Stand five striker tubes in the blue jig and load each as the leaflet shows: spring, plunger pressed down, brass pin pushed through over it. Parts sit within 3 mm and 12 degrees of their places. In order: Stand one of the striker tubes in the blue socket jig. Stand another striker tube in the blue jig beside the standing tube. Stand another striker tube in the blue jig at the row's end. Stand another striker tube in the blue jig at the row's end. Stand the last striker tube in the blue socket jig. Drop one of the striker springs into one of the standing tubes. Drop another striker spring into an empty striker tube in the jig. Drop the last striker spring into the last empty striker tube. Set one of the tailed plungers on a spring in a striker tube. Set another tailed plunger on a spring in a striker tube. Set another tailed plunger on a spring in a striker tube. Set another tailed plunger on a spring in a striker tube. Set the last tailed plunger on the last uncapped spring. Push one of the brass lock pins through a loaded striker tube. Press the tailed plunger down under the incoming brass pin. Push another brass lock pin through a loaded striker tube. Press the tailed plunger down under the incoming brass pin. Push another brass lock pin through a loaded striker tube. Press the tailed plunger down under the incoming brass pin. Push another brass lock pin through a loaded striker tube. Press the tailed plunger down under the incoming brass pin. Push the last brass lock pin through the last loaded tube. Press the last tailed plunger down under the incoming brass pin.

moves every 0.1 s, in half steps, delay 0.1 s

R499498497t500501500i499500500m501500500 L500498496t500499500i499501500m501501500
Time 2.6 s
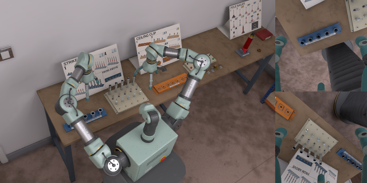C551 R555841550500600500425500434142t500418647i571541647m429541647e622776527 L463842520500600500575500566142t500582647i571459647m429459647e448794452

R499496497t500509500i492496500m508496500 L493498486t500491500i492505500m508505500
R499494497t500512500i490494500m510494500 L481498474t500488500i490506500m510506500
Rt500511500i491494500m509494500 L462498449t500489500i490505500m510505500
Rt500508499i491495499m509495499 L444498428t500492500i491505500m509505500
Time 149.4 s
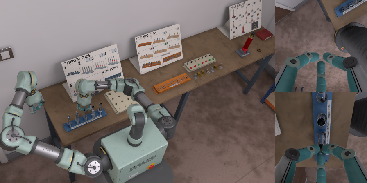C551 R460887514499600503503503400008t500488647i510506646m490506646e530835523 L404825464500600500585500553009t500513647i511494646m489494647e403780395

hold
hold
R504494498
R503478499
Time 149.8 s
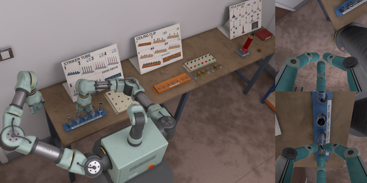C551 R460887514499600503503503400016t500484647i514508646m486508646e530835523 L404825464500600500585500553009t500513647i511494646m489494647e403780395

R508458503
R525442516
R551438531
R581458552
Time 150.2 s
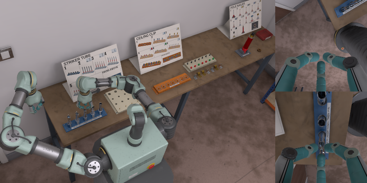C551 R462880515499600503503503400016t500484647i514508647m486508646e531830524 L403825464500600500585500553009t500513647i511494646m489494647e403780395

R601486565498500499500
R612506573
R616514575e610526533
R616514575498500499500e610528526
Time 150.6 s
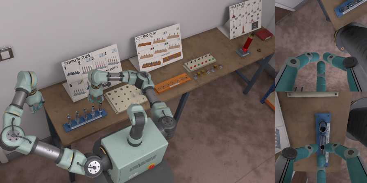C551 R479877527499600503503503400016t500484647i514508647m486508646e547828532 L404824464500600500585500553009t500513647i511494646m489494647e403780395

R614514574e610528519
R616512575498500499500e604522513
R616514575e601524506
R616514575
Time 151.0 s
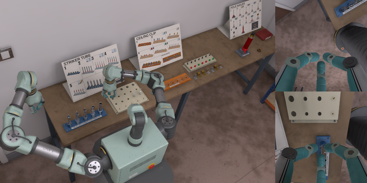C551 R499880541499600502503502400016t500484647i514508647m486508646e567832536 L404825464500600500585500553009t500513647i511494646m489494647e403780395

R616516575
R616514575498498499500
R614514574
R614514574
